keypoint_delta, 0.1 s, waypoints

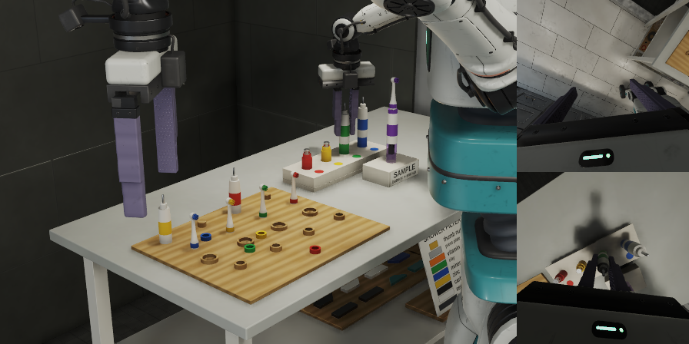R 197 670 2019, -1 100 7, 98 0 18, 25. L -135 378 952, 0 100 0, 17 0 99, 128. Base. Camera 769, -1 36 93, 100 2 0

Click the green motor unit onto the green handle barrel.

R501521500525499503476499494 L500500502499500500499499500 B500500500
